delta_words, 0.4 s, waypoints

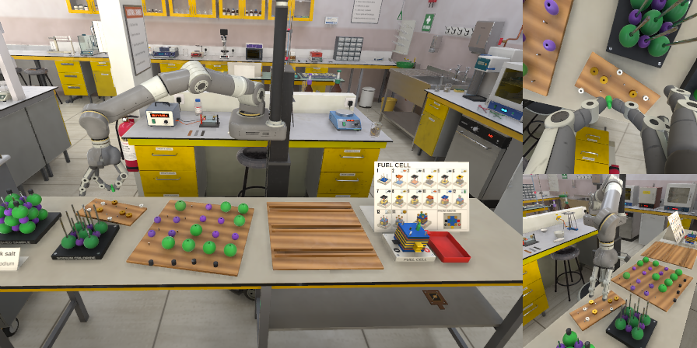R -580 624 978, -1 100 -1, -96 -1 -27, 7, tips 0 -18 175, 30 98 175, 0 13 177, -30 99 175. Base. Camera 775, 2 49 87, 100 -3 0

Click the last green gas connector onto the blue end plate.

R right 7 up 8 tipaway 1 cw 2 tipright 1 close 7t500509497i500497502m500487495r500498501 B500500500
